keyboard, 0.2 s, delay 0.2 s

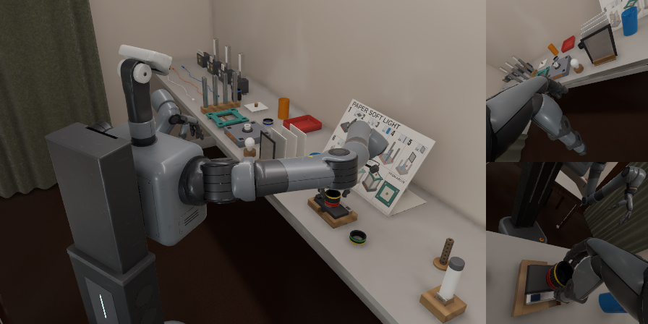R 312 817 1169, -1 100 3, -99 -1 11, 55, tips 17 11 124, 27 82 125, 6 82 124, -13 41 66. L -204 732 1389, 0 100 0, -55 0 -84, 96, tips 17 13 122, 29 -106 123, 6 -107 125, -18 -107 121. Base. Camera 902, 0 51 86, 100 0 0

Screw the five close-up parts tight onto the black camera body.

R> q16 x1
